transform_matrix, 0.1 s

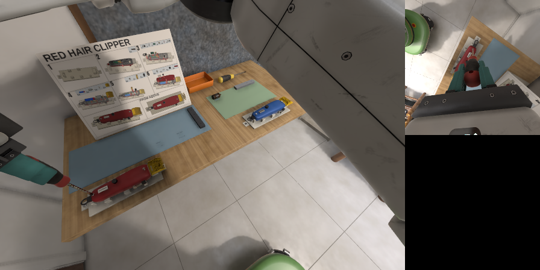R 730 389 1060, -2 3 -100, 73 68 1, 31. Base. Head -28 54. Camera 507 161 1303, 51 -27 -81, -47 -88 0
matrix: -0.680 0.733 -0.021 0.730 0.733 0.680 0.031 0.389 0.037 0.005 -0.999 1.060; gripper: 0.031
base: 0.000 0.000 0.000
head: -0.488 0.950

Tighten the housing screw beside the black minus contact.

matrix: -0.678 0.734 -0.029 0.729 0.734 0.679 0.027 0.389 0.040 -0.003 -0.999 1.060; gripper: 0.021
